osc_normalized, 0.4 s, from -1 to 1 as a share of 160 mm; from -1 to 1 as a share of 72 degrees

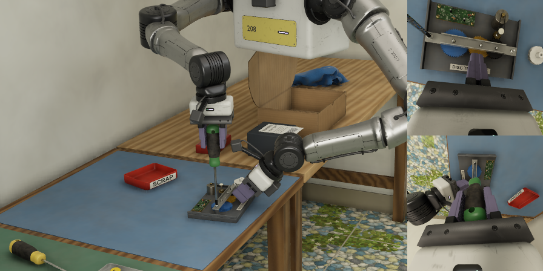R 481 197 198, -3 -3 -100, 65 -76 0, 33. L 395 192 34, 34 -62 -70, -88 -48 0, 0. Base. Camera 1454 1329 707, -61 -73 -31, -76 65 -5

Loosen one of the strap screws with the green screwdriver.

[0.004, -0.002, 0.036, -0.001, -0.002, -0.384, 1.00, 0.000, 0.000, 0.000, 0.000, 0.000, 0.000, 1.00, 0.000, 0.000, 0.000]
